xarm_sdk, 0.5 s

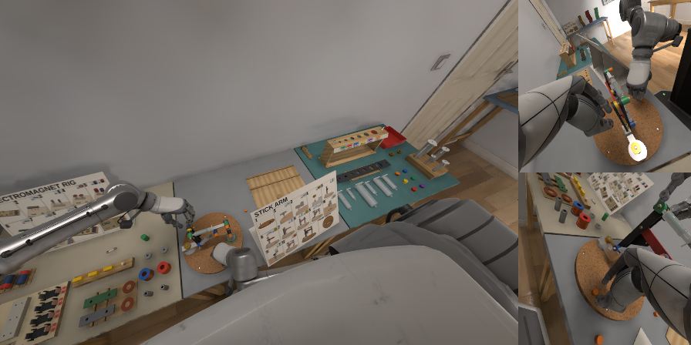R 321 37 59, 1 -3 -100, 82 58 -1, 12, tips 15 30 134, 16 71 135, 6 47 80, -11 43 71. L 467 130 214, -21 1 -98, 6 100 0, 11, tips 16 -37 134, 25 -64 136, 7 -64 135, -11 -65 131. Base. Head -24 52. Camera 123 -29 856, 56 -25 -79, -41 -91 0
right.set_servo_cartesian([320.8, 36.8, 59.3, -179.4, 2.0, 125.4])
right.set_gripper_position(102)
right.move_thumb(15.2, 30.4, 134.1)
right.move_index(16.4, 71.1, 135.4)
right.move_middle(6.5, 47.0, 79.7)
right.move_ring(-10.7, 43.5, 71.4)
left.set_servo_cartesian([467.3, 130.2, 213.8, -179.8, -12.1, 176.4])
left.set_gripper_position(88)
left.move_thumb(16.3, -37.2, 134.3)
left.move_index(24.9, -64.1, 135.7)
left.move_middle(6.7, -64.1, 135.3)
left.move_ring(-11.2, -64.8, 131.4)
base.move(0.0, 0.0, 0.0)
head.move(-24.1, 52.0)

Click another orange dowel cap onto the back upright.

right.set_servo_cartesian([321.9, 39.2, 58.9, -179.8, 0.2, 126.7])
right.set_gripper_position(103)
right.move_thumb(15.5, 30.1, 134.1)
right.move_index(16.1, 71.1, 135.2)
right.move_middle(6.3, 47.3, 79.9)
right.move_ring(-10.7, 43.5, 71.5)
left.set_servo_cartesian([467.1, 130.2, 213.9, -179.9, -12.1, 176.4])
left.set_gripper_position(90)
left.move_thumb(16.7, -37.1, 134.3)
left.move_index(24.9, -64.0, 135.7)
left.move_middle(6.9, -64.2, 135.0)
left.move_ring(-11.2, -65.2, 131.4)
base.move(0.1, -0.1, 0.0)
